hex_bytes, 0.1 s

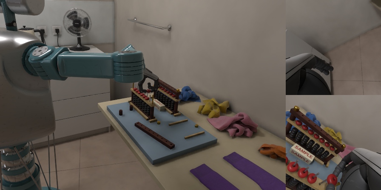R 45 425 986, 0 100 0, 95 0 30, 9, tips 18 30 106, 18 63 108, 7 44 67. L -641 561 1307, -8 99 -11, -60 -14 -79, 96, tips 15 12 123, 21 -106 124, 4 -106 125. Base. Camera 1385, 2 40 92, 100 -4 0

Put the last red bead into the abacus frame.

80682181D7FE81174EF03800800800800800800800800800800800800800800800000800800800800800800800800800800800800
